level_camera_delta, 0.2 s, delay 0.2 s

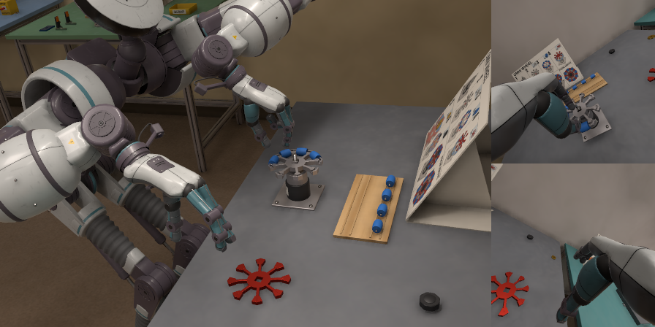R -164 613 814, 21 94 -26, 73 -32 -60, 119, tips 21 -14 152, 30 130 154, 6 130 155. L -11 656 1215, 11 99 -2, -94 12 33, 14, tips 21 -34 153, 23 -82 155, 9 -56 89. Camera 815, -6 50 86, 99 13 0

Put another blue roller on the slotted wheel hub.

R500500500500500500500t500500500m500500500 L528489491506532493503t500502500i499498500m500500503
